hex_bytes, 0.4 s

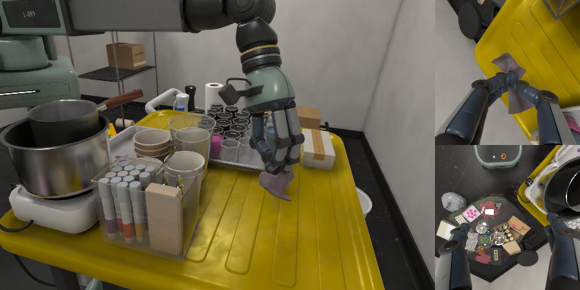R -374 98 291, 0 100 0, 87 0 49, 126, tips 0 -75 146, 12 74 147, -12 74 147. L 103 219 367, 22 89 -40, -47 46 75, 0, tips 0 9 142, 12 10 140, -12 1 146. Camera 338, 2 45 89, 100 -4 0

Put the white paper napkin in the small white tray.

8008008008008008000008008008008008008008008008007DE8BB5DA6946E25E5FFF800800800800800800800800800
